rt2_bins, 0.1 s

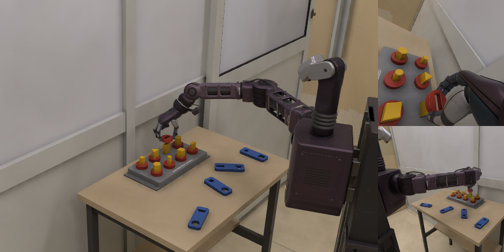R 591 -364 95, 0 0 -100, 89 46 0, 38, tips 13 14 105, 20 64 105, 5 64 105, -9 36 47, -18 35 43. Base. Camera 111 1399 1051, 20 -87 -44, -97 -24 5

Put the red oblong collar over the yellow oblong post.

0 128 128 127 126 128 128 180 128 128 128 128 128 128 128 128 128 128 128 128 128 128 128 128 128 128
